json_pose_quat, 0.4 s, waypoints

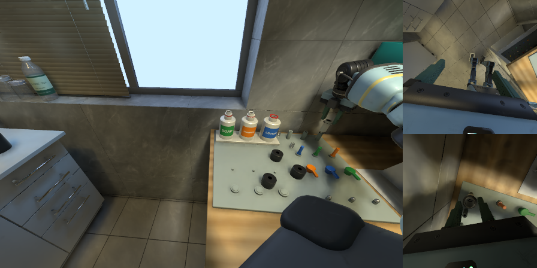R 358 -827 133, -3 -21 -98, -99 14 0, 36. L 363 236 350, 0 0 -100, 0 -100 0, 110. Base. Head -33 36. Camera 209 -47 455, 68 -44 -59, -54 -84 0
{"right": {"position": [0.358, -0.827, 0.133], "rotation": [0.081, 0.654, -0.749, 0.070], "gripper": 0.036}, "left": {"position": [0.363, 0.236, 0.350], "rotation": [0.000, 1.000, 0.001, 0.000], "gripper": 0.110}, "base": [0.000, 0.000, 0.000], "head": [-0.574, 0.637]}

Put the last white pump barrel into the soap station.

{"right": {"position": [0.359, -0.827, 0.129], "rotation": [0.080, 0.654, -0.749, 0.071]}, "left": {"position": [0.362, 0.236, 0.351]}}
